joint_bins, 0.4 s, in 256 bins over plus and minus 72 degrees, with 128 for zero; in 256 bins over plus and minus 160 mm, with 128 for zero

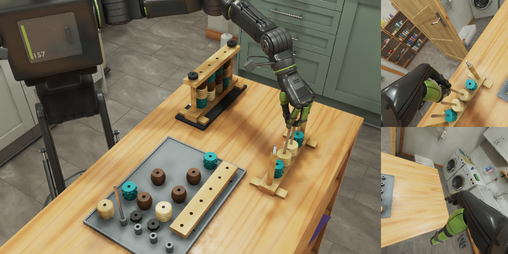R joints 91 33 -55 87 -121 100 -138, 580 -179 341, 0 0 -100, 100 0 0, 96, tips 15 -12 123, 21 106 124, 4 106 125, -13 107 122, -28 104 102. L joints 110 68 -116 64 94 -49 9, 572 569 185, 3 1 -100, -98 -21 -3, 0, tips 15 -39 124, 25 -51 126, 7 -53 126, -10 -40 62, -21 -40 56. Torso joints 454. Base. Camera 1302 27 938, -71 24 -66, 34 94 -2

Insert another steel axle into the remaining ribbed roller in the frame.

128 128 128 128 128 128 128 255 128 128 128 128 128 128 128 128 128 128 128 128 128 128 128 124 129 127 131 125 134 131 0 128 128 128 128 128 128 128 128 128 128 128 128 128 128 128 128 128 128 128
